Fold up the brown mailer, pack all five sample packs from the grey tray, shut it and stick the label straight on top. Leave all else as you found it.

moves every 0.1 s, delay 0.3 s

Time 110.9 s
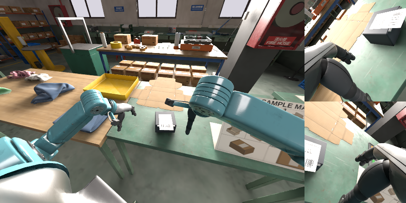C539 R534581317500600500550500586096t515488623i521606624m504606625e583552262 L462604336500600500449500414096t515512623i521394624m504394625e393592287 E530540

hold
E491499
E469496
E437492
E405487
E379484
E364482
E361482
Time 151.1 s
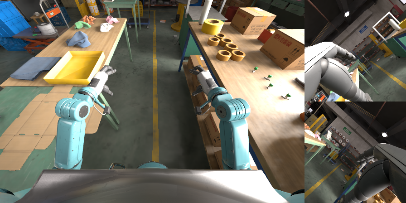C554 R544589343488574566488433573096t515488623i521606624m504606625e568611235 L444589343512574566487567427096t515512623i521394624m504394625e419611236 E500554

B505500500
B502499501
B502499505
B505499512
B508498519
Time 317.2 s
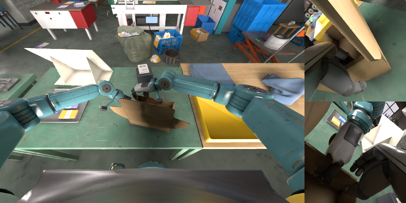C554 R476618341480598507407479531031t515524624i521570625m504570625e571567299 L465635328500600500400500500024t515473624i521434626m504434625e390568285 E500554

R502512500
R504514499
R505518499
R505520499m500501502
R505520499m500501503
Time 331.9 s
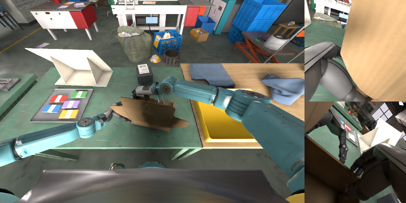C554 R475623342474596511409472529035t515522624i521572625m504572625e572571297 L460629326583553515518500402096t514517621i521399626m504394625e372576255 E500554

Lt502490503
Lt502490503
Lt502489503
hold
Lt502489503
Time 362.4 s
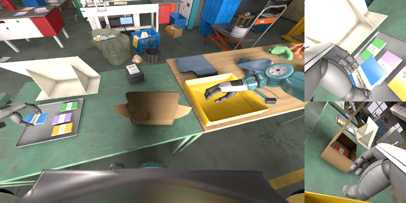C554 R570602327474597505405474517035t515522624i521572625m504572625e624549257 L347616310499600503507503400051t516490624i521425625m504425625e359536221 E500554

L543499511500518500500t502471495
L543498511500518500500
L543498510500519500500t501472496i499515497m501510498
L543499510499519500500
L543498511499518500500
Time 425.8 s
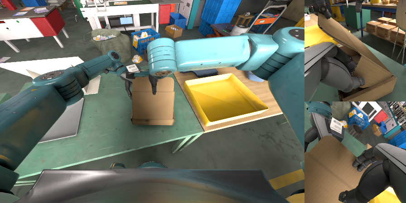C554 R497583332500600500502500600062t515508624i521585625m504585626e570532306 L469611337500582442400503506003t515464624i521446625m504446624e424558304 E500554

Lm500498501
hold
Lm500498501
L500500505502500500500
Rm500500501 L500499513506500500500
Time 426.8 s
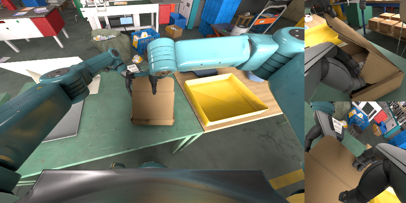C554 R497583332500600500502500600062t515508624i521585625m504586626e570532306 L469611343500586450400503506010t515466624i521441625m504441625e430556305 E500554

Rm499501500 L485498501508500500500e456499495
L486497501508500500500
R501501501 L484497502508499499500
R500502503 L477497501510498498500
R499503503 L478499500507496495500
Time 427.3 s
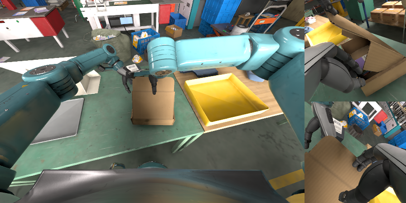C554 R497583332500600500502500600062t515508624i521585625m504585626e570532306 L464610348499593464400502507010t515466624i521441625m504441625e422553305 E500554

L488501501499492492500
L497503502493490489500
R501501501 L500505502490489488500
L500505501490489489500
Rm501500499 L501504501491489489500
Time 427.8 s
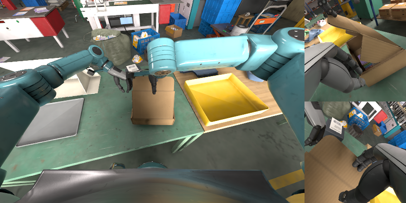C554 R496583333500600500502500600062t515508624i521585625m504585626e570533306 L456610349511595471401511498010t515466624i521441625m504441625e405554300 E500554

L501504501491489488500
L500505501490489488500
L500505501490489489500
L500505501491488489500
L500505501491488489500
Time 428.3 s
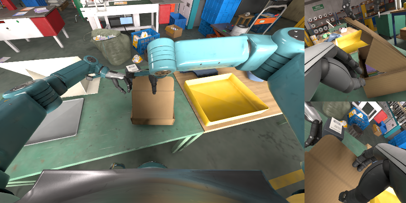C554 R497583333500600500502500600062t515508624i521585625m504585625e570533306 L457611349538583460408530474010t515466624i521441625m504441625e406562298 E500554

Rm500501501 L500505501491489488500e503519491
L501505501491489488500e504521491
L501506500490489489500e501520489
L501506500490489489500e500519488
L501506500491489488500e500519487
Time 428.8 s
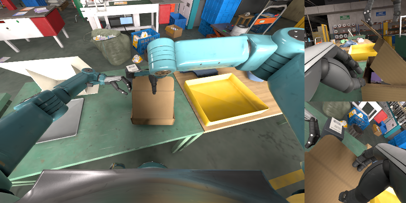C554 R497583333500600500502500600062t515508624i521585625m504585625e570533306 L458613350563565458424541450010t515466624i521441625m504441625e407570295 E500554

Rm499501500 L501505500491489488500e499519485
L501505499491489489500e500520483
L501505499491489489500e500520482
L501506499491489488500e501521481
L503506499491490489500e503520482
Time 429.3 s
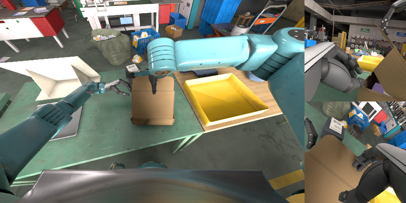C554 R496583333500600500502500600062t515508624i521585625m504585625e570533306 L459615350583542463446544428010t515466624i521441625m504441625e407580288 E500554

L508505498492492490500
L515504496494496493500
L525504493497502497500
Rm501500500 L528504492499506499500
L524506491500506500500
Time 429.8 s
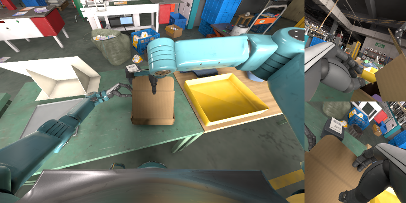C554 R496583333500600500502500600062t515508624i521585625m504586625e570533306 L462617349594519474468540414010t515466624i521441625m504441625e408591279 E500554

L515509491
L507511490
L502509491
hold
Rm500501500
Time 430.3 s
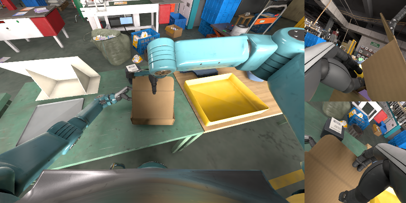C554 R497583333500600500502500600062t515508624i521585625m504585625e570533306 L473620344593517467463539416010t515466624i521441625m504441625e414594278 E500554

Lt496505501
Lt495506501
R500504505 Lt495507501
R501512514498499500500m499501500 Lt494507501
R502520519496499500500 Lt494508501
R502525517494499500500 Lt494508501
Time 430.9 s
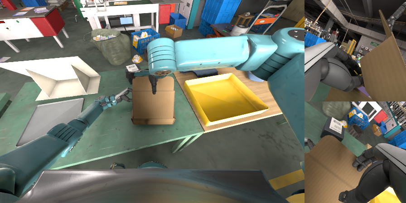C554 R496583333500600500502500600062t515508624i521585625m504585625e570533306 L473621343593518467463539416006t518462624i521441625m504441625e413595276 E500554

R501530511494500500500 Lt494509501
R501533503494500500500m500501500e498515500 Lt494509501
R501532495495500500500i499503501e500515499 Lt493509501
R501530486498500500500i500501500m500503501e501514499 L499505498
R500526480504500500500
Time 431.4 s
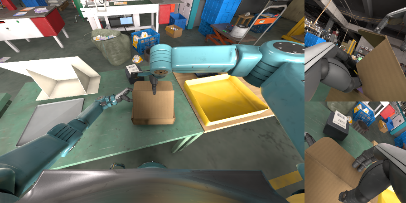C554 R497595340500600492501508600061t515508624i521584625m504584625e569539306 L474621343593518467463539416008t517464624i521441625m504441625e413595277 E500554

R500521477510500500500i500499500 Lt493509501
R500514482509500500500 Lt492509501
R499506494502500500500i500498500
R499499504495500500500i500497500m500498500
R500496507492500500500i500496500m500497500
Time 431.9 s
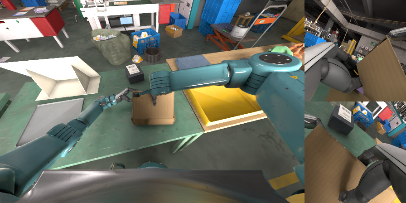C554 R497607332500600500500500600065t515508624i521587625m504588625e570545305 L474621343593518467463539416009t516465624i521441625m504441625e413595276 E500554

R500496506494500500500 Lt492508501
R500498503497500500500m500497500 Lt491508501
hold
hold
Rm501498500
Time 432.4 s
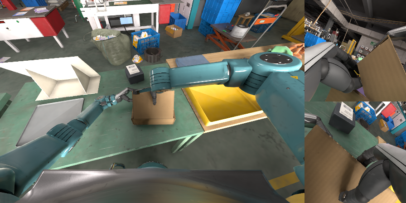C554 R497606334500600493501507600063t515508624i521586625m504586625e569545305 L474621343593518467463539416010t516466625i521441625m504441625e413595276 E500554

L499503501500501500500t491507500
Rm501497500 L498497507
L488492512t492505499
Rm500498500 L470490512500497499500
Rt500501500 L459489507500495501500t500498499
Rm499499500 L461488501500495506500t506495500e464495484
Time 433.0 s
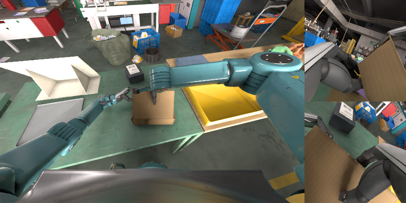C554 R497606334500600493501507600062t515508624i521585625m505585625e570545306 L474620344592518466462539416015t513471625i521441625m504441625e414594278 E500554

R500504502496500500500t500502500 L467485498500496511500t507494500
R500510508489499500500m499500500 L472484495500497514500
R500516511484499500500 L476483493500498516500
R500518512482500500500t500502500 L477483492500498517500
R500518510482500500500t500503500 L481486494500498514500
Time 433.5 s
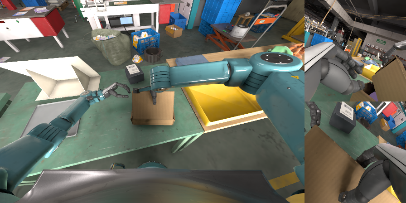C554 R497606334500600491501509600062t515507624i521584625m504584625e570545305 L456614347593526473464535414012t513468625i521441625m504441625e400590274 E500554

R500518509483500500500 L490493497
R500515507486500500500i501500501e486507500
Rm501500501e492502500
Rt500503500
R500501499i500499500m501500500
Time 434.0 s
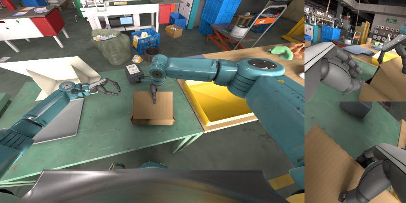C554 R497615339500591459500541591062t515507624i521585625m504585625e564550306 L445607344584548476460526412010t515466624i521441625m504441625e383582266 E500554

Rt500503500
R500501500503500500500
R501499501509501500500
R502498501514502500500t500504500i499498499
R503499501515502500500t500506500i499500499
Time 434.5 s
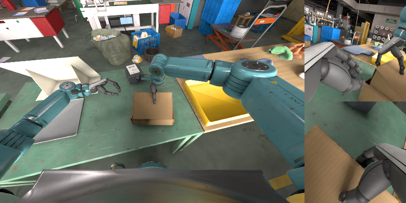C554 R497617339500589454500546589063t515508624i522586626m504586626e562551306 L445608344584548476460526412010t515466624i521441625m504441625e384582266 E500554

R502501501516501500500t500510500i499498500m499497500 L500500500
R502502502516500500500t500509500
R501503502516500500500t500509500i500497500m500497499e505499500
R501504501516500500500
R500506502517500500500i500498500m500497500
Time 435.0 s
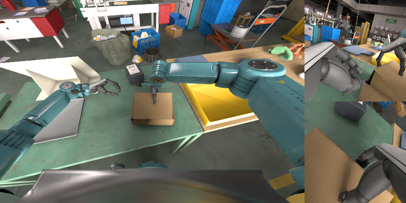C554 R498616341500597475502525597063t516508624i521586625m505585626e566550305 L445608344584548476460526412010t515466624i521441625m504441625e384582266 E500554

R500509502517500500500t500505500
R500511501513500500500t499500500m500502500
R500510500507500500500t499495500i500503500m500504500
R500508500t499494500
Rt500494500
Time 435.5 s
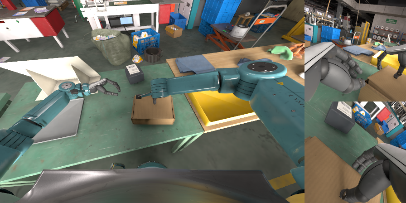C554 R498619342500600504501496600054t516513624i521582625m504582625e568552305 L445607344584548476460526412010t515466624i521441625m504441625e383582266 E500554

Rt500494500
Rt500493500
hold
R500505502502500500500t500492500
R499504509504500500500
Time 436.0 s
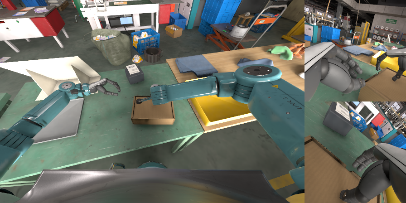C554 R498620343500600509501491600059t515511624i521585625m504585625e567554304 L445607344584548476460526412010t515466624i521441625m504441625e383582266 E500554

R497504516506500499500t501493500e493501501
R495503523508500499500e490501501
R495503529510500500500t503504501e490504500
R495503532511500500500t503506501e488505500
R495503532512500500500t503509501e487506500
R495503532512500500500t504512501e486507500
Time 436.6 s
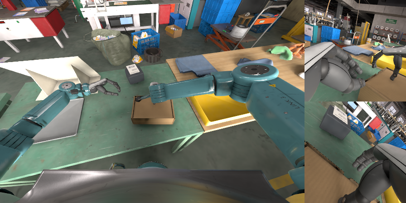C554 R496620349500599515501485599071t513499624i521585625m504585625e565553305 L445607344584548476460526412010t515466624i521441625m504441625e383582267 E500554

R494504532512500500500t504514501e485508499
R494504532512500500500t504512500
R494499529511500500500t502507500
R495498524509500500500t501505500
R497499517507500500500t500502500
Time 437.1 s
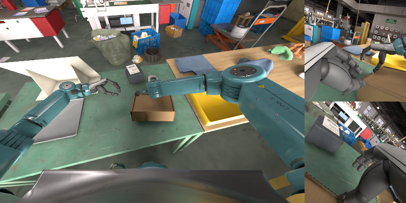C554 R493619366501595531501469595063t515507625i521585625m504585625e558555305 L445607344584548476460526412010t515466624i521441625m504441625e384582266 E500554

Rt499498500
Rt498495500
hold
R500500500
R500497500500497500500
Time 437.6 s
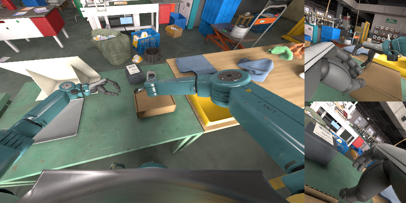C554 R491619377501590544500456590057t517513624i521585625m504585625e552558304 L445607344584548476460526412010t515466624i521441625m504441625e384582266 E500554

R502490500500489500500
R504485496500485501500e528483503
R506487487500486501500e530483502
R508491473500490500500
R510496459
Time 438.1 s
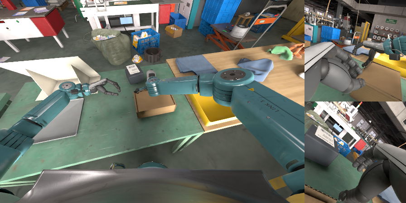C554 R491617377498590544494456590061t516509624i521585625m504585625e556556305 L445607344584548476460526412010t515466624i521441625m504441625e384582266 E500554

R511499450e525500495
R511500447e521501495
R512500447e518503494
R512501447e515506494
R511506450e510510494
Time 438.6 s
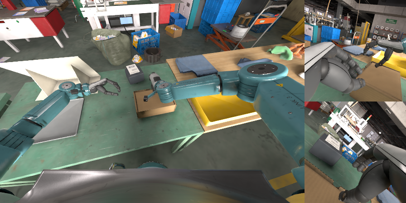C554 R495613360491590543481456588061t516509624i521585625m504585625e571552304 L445607344584548476460526412010t515466624i521441625m504441625e383582266 E500554

R509516459e505516494
R506523473e501518495
R502524491e497515497
R498519507
R496510518
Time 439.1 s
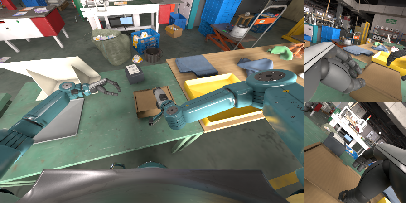C554 R501615333491590543481456588061t516509624i521585625m504585625e578557301 L445608344584548476460526412010t515466624i521441625m504441625e384582266 E500554

R495503526
R494500531e493493504
R492500533e491492505
R492500533e490494505
R493500531e491496504
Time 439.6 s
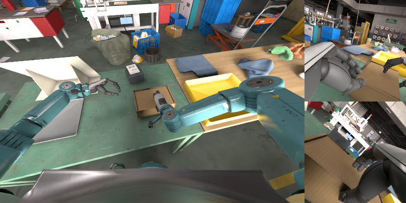C554 R501623337491590543481456588062t515508624i521585625m504585625e576560300 L445607344584548476460526412010t515466624i521441625m504441625e384582266 E500554

R495500526e492497503
R496499518
R498499508
R500500502
hold
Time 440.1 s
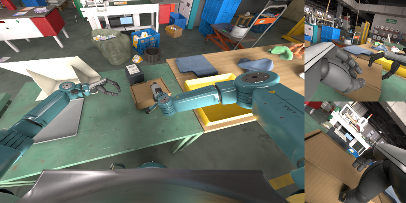C554 R497623354491590543481456588062t515508624i521585625m504585625e571558302 L445608344584548476460526412010t515466624i521441625m504441625e384582266 E500554

hold
R503486494i500495500m500495500 L500496499504496505500t501499500i500501500
R508472488 L500491499508491510500t501493498i500504499m500502499
R521469486503500501500m500495500e527481497 L500488497510489512500t500498500i500502500m500502500
R535473489506501501500i500495500m500495500e536482492 L500488497510489512500t500495499i500503499
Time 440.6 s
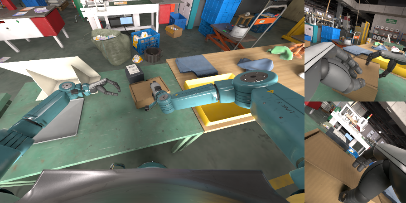C554 R497623356491590543481456588062t515508624i521585625m504585625e570558303 L445607344584549477460526412010t515466624i521441625m504441625e384582266 E500554

R543476491507501501500t500505500i500497500m500499500e541486486 L501489498510490511500t501489496i499507497m500504498
R543477491507501501500t501519498i500489499m500495499e542489482 L501490498510490511500t500501500i500499500m500500501
R538480491506501501500t500504500i500498500m500498500e537491481 L500491497509491510500m500499501
R532483492505501501500t500501500i500499500m500499500e531493481 L500492498508492508500t500506502
R529484494505501501500t499497500i500503500e528492481 L501493499507493507500
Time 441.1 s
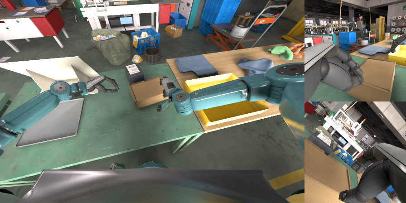C554 R512607350490586551483448584052t515511624i521578625m504579625e586549299 L445602344573568503471535411000t516458622i521447624m504444624e373574257 E500554

R527485495504501501500e524492482 L502493498507494507500
R525486495504501501500t500501500e522493482 L502493498506494506500
R524487494504501501500 L500494499506494506500
R528485494505501501500m500499500 L500494499507493507500
R536481492506501501500 L501492499508491510500
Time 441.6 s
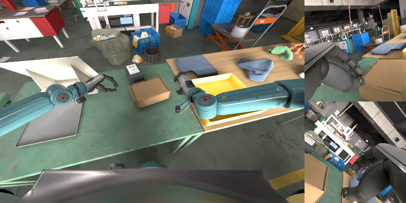C554 R529597346489580559485440579044t515517624i521576625m504577625e603544289 L445598344560576523477544413006t515464624i521443625m504443626e367564255 E500554

R532482493505501501500e525491468 L501491499510489511500
R516491496e510494485 L501490499511488511500
L501491499511489512500
L501492499510489512500
L502491499510489512500
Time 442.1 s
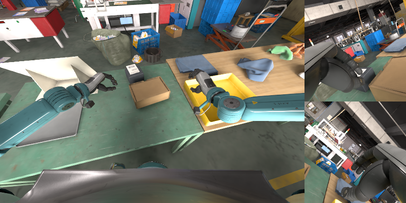C554 R544589343489574566488433573044t515517624i521576625m504576625e617541274 L445594344543580543483554417006t515464624i521443625m504443626e371576249 E500554

L502490498511489512500
L501493499508492509500
L500497500504496504500
hold
hold
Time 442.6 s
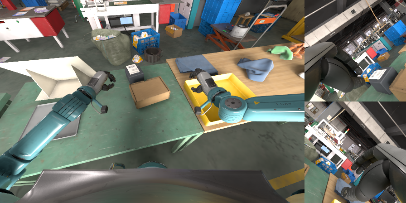C554 R544589343489575566488433574044t515517624i521576625m504576625e617540273 L444589344515575564486566426006t515464624i521443625m504443626e382590247 E500554

hold
Le505504498
L501500500e516514493
Le526522490
L500500500e531524489
Le533522490
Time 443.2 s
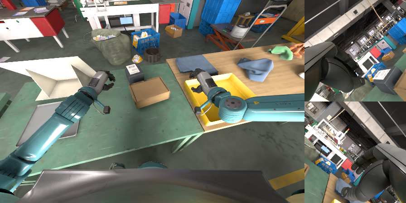C554 R544589343489575566488433574044t515517624i521576625m504576625e617540273 L444588344512574566487567427006t515464624i521443625m504443626e385593246 E500554

Le535520491
Le537518492
Le537515493
Le525509496
hold
